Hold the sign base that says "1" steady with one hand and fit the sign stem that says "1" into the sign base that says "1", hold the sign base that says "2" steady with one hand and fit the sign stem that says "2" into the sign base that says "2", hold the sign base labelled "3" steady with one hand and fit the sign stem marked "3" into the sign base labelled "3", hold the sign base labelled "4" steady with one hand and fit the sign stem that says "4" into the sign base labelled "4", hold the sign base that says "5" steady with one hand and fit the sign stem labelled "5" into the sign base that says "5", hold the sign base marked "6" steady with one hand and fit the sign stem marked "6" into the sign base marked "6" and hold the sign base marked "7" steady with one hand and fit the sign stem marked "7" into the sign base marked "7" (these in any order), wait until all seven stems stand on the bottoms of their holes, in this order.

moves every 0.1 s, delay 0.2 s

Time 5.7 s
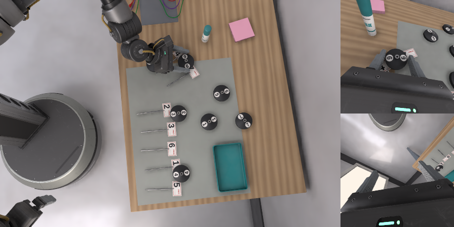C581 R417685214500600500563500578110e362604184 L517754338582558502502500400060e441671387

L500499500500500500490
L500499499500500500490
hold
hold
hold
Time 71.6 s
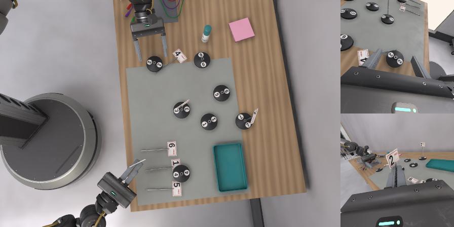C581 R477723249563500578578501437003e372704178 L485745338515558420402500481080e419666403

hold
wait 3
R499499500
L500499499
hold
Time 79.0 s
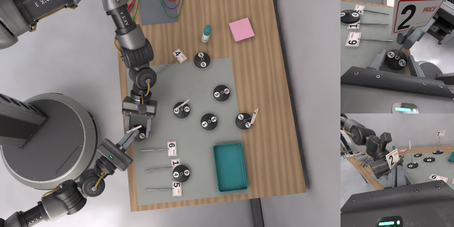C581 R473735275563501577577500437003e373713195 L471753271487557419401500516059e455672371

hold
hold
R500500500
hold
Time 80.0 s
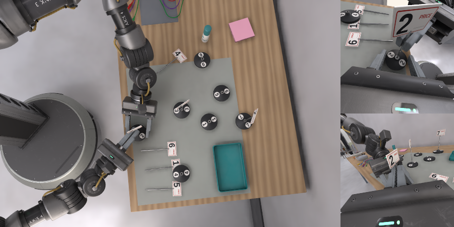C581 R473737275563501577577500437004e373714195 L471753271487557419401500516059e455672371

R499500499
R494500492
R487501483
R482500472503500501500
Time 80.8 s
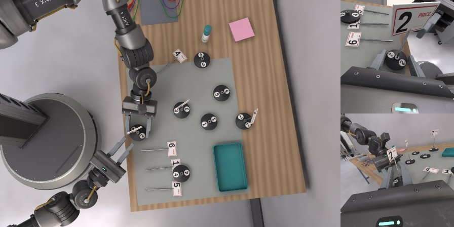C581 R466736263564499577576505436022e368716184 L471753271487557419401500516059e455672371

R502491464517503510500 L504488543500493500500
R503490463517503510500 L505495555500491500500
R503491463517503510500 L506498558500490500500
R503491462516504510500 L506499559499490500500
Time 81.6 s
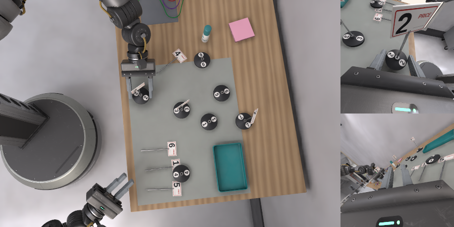C581 R468730234573487567563551441022e357721172 L475748306504557418400500496059e434667394

R500498495502501501500 L506502550500491500500e473498516
L503509536500493500500
L502515520
L501515507
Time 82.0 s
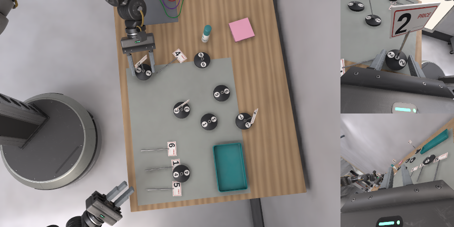C581 R468729230575485565560558444022e355721171 L477748327514557419401500483059e421665402

L501510501
R500500500 L499504499
hold
hold
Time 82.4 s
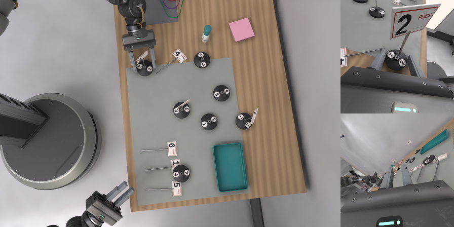C581 R469729230575485565560557444022e355721171 L478753330516557419402500481059e422666402

hold
hold
R500500500
L500501500500500501517
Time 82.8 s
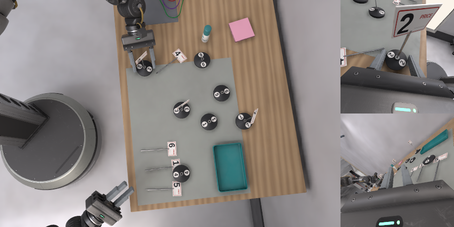C581 R468729230575485565560557444022e355721171 L477753330516557419402500481059e422666402

hold
hold
hold
hold
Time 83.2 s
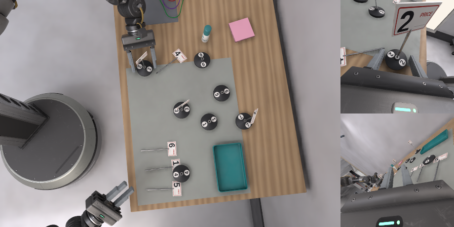C581 R468729230575485565560557444022e355722171 L477754331516557419402500481074e422666401

hold
L500495502
L499486507
L500479513501498501500
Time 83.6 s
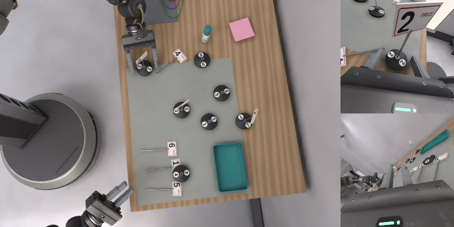C581 R468729230575485565560557444022e355722171 L477754330515557419402500481076e422666401

L503479517502494503500
L507483518502489506500
L511489518503485508500
L513493518504484509500
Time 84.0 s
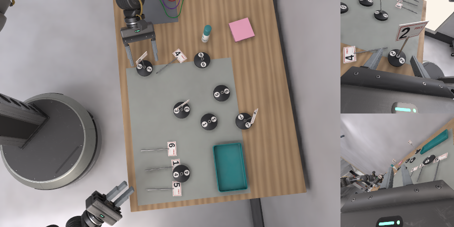C581 R468729230575485565560557444022e355722171 L478747336518559421403498476076e417663404

L513494517504483510500e490498505
L513495518504483510500e492499503
L513495518503483510500e494498503
L513496518504483510500e497496502
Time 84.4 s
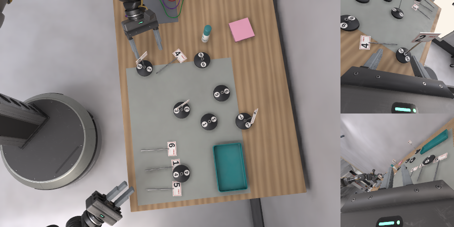C581 R469729230575485565560557444022e355721171 L483744343527565429412487455076e412661406

L513495517504483510500e498497501
L513495516504483509500
L512496516504483509500
L510497514504483510500
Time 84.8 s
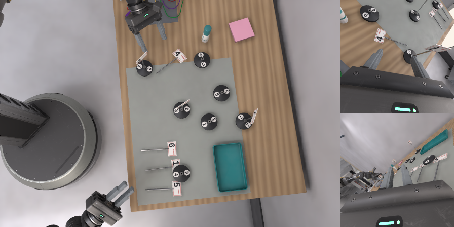C581 R468729230575485565560557444022e355722171 L488742350532573439427479435076e410660407

L510497511504483510500
L509498508504483510500
L509499506505483510500
L508499504505483510500
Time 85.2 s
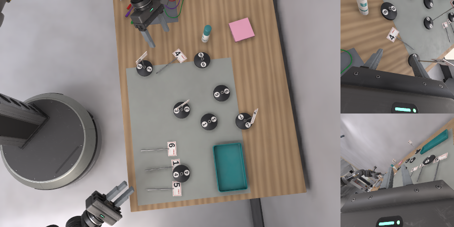C581 R468729230575485565560557444022e355722171 L492741355535580451447474419076e411659406

L507499501504483509500
L505500499504482509500
L504501496504483510500
L504501494504483510500
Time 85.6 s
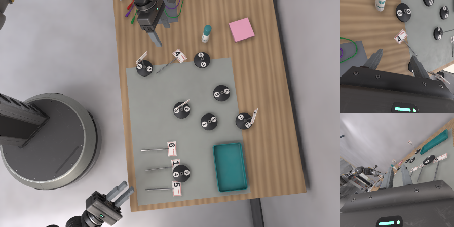C581 R468729230575485565560557444022e355722171 L495740356534587464471473408076e416658404

L504502492504483510500
L503502490504483510500
L501503487504483510500
L500503485504483510500
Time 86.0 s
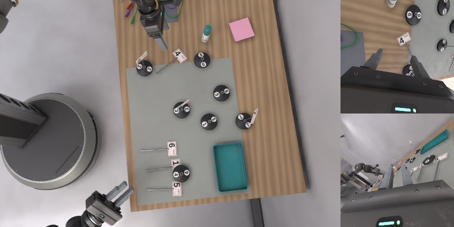C581 R468729230575485565560557444022e355722171 L496741354529593476497476403076e423659401

L500504483504483510500
L500504482504483510460
L499504480505483510460
L499504480505483509460
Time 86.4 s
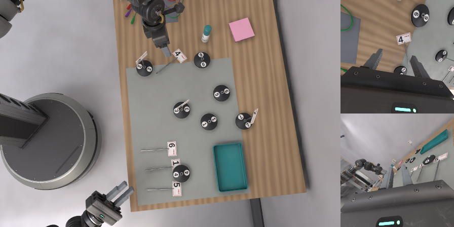C581 R468729230575485565560557444022e355722171 L497742348521597486523481404076e433662394

L499504480504483509500
L499504481504483510463
Re500499500 L499505481503484510500e526502471
L499506484503486509500e522495475
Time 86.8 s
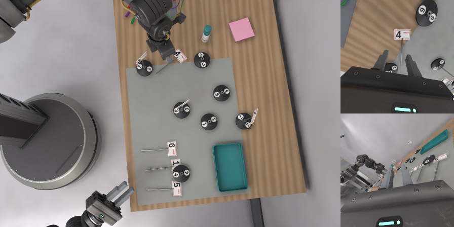C581 R468729230575485565560557444022e355722171 L497744341512599494543490410048e444665385

L500508489503490506500e515493481
L499510494502494503500
hold
L499503500
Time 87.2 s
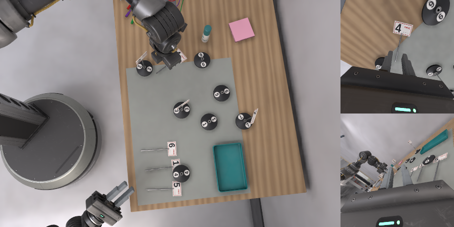C581 R469729230575485565560557444022e355721171 L496746335500600500560499420026e453665375

hold
hold
L500507500500500500494
L501515500500499500492
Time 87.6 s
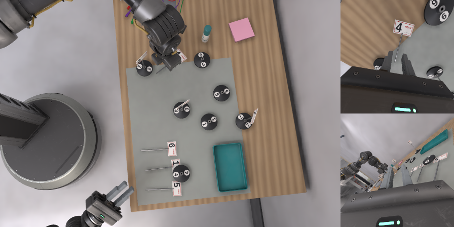C581 R468729230575485565560557444022e355722171 L496748335500600500562500421026e454665374

L501519500
L501518500
L500513500
L500508500
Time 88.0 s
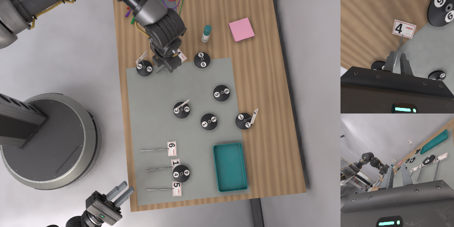C581 R468729230575485565560557444022e355722171 L497754335500600500562500422018e454666373

hold
hold
L500501500
L500501500500500500482
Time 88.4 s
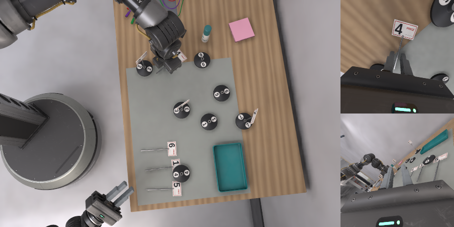C581 R468729230575485565560557444022e355722171 L497756335500600500562500422018e455667373

hold
hold
hold
L500501500
hold
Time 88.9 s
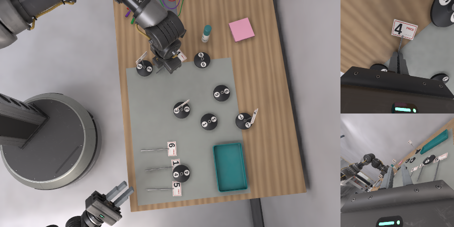C581 R468729230575485565560557444022e355722171 L497756335500600500562500422003e455667373

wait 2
L500489500
L500477499500501500500
L500466495498506497500
L498462491496511494500
L498459488495515492500
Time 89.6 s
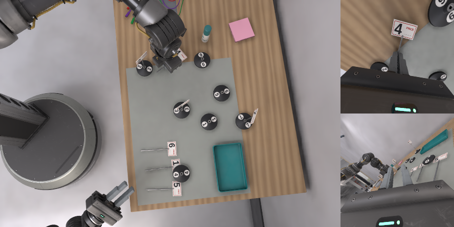C581 R469729230575485565560557444022e355722171 L497753335500600500562500422003e454666373

L499459486495516491500
Re499500500 L499461484494517491500e489490513
L498463483494517491500e489491512
L498466481494517491500e491494510
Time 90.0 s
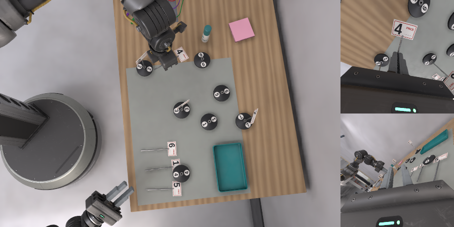C581 R468729230575485565560557444022e355722171 L496737331510599493547490412003e450663379

L496470479495516491500e493497507
L496474475494516491500e495498505
L495478471494517491500
L494484467494517491500
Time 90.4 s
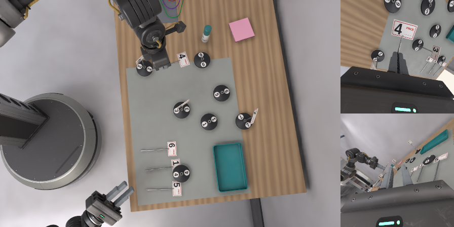C581 R468729230575485565560557444022e355722171 L496725325518597484527480406003e447661382

L493488464494517491500
L491493461494517491500
L491495459494517491500
L490497457494516491500
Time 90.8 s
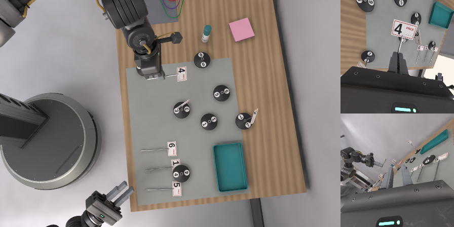C581 R468729230575485565560557444022e355722171 L494717313525593472502471404003e446660383

L490498457493517491500
L489499457493517490500
L489499457494517491500
L489498457494517491500e509496487
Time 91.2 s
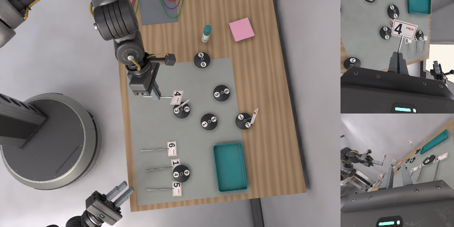C581 R468729230575485565560557444022e355722171 L490716295529586458474464410003e448660380

L489498457494517491500
L490498458493516490500
L489500458494516491500
L489503460494517491500
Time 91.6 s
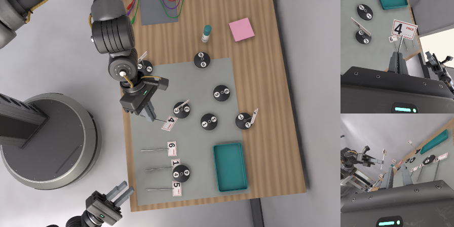C581 R468729230575485565560557444022e355722171 L486715278528579445449463422003e452659376

L489506462494517491500
L491510465493517490500
L491514467493517490500
L492519470494517491500
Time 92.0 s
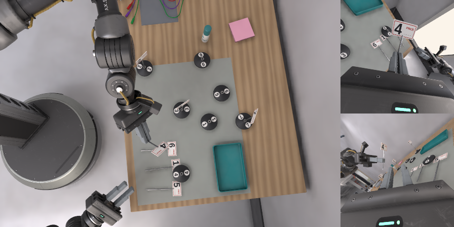C581 R468729230575485565560557444022e355722171 L482716262523571433429465439003e457660369

L492523473494516491500e509511484
L493527476494516491500
R501500501500500500497 L493528479494515491500
R507498506500500500497 L494525485495512493500
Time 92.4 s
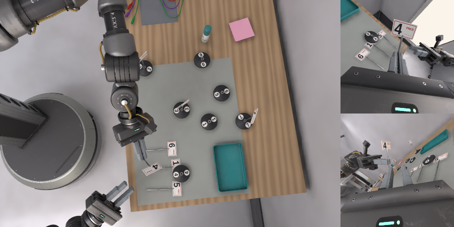C581 R468729230575485565560557444022e355722171 L479723250515562423413471459003e460664363

R514497512 L496520490497509495500
R520496517 L499511495498505497500
R522496520
R520496518
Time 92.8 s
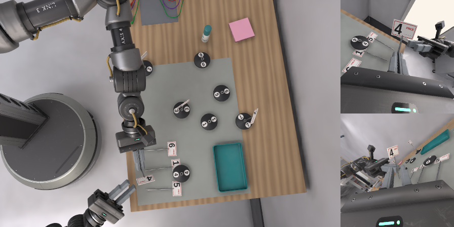C581 R470728231575485565560557444019e357721173 L477731243508557418406478475003e463669358

R516496514
R509497508
hold
hold
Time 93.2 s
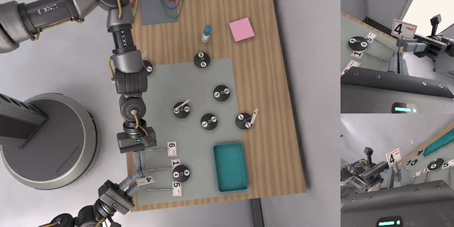C581 R479727239575485565560557444019e365718182 L476733242506555417405479479003e463670357

R499500499500500500481
hold
hold
hold
